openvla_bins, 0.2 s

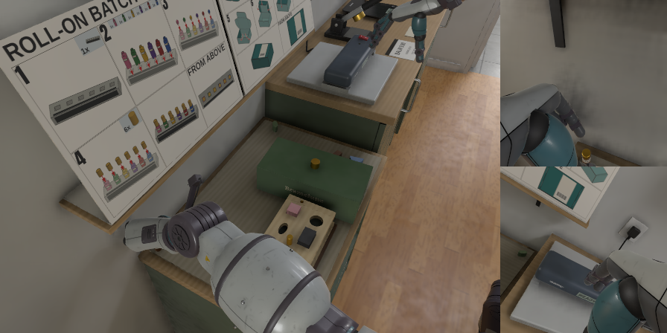R 437 -349 1047, -1 69 72, -78 -46 43, 119, tips 21 -14 152, 30 130 154, 6 130 155. L -222 163 836, -6 27 96, 99 -11 9, 26, tips 21 -25 153, 22 -91 154, 9 -54 93. Camera 783, -2 -71 -70

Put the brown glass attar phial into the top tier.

128 128 128 128 128 128 255 128 128 128 128 128 128 128 128 128 123 134 136 130 127 125 56 128 128 128 128 128 128 128 128 128
